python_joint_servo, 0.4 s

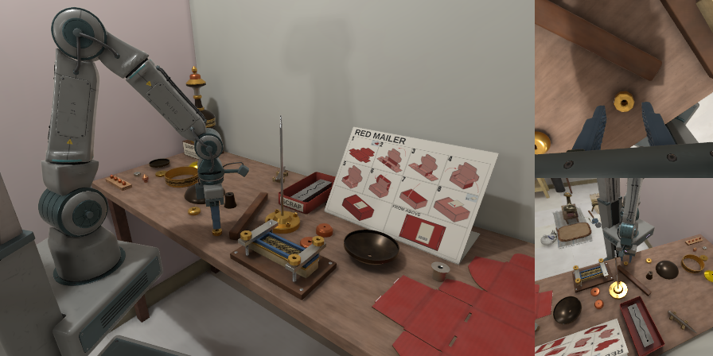R joints 16 11 -36 136 10 36 -1, 273 -251 48, -1 0 -100, -86 -51 1, 43. Torso joints 375. Base. Camera -451 -653 528, 87 29 -40, 31 -95 -3
arm.servo_j([0.283, 0.192, -0.627, 2.365, 0.181, 0.636, -0.017])
arm.gripper.move(0.043)
torso.move(0.375)
base.move(0.000, 0.000, 0.000)

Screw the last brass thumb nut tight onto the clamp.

arm.servo_j([0.298, 0.216, -0.616, 2.372, 0.209, 0.609, -0.042])
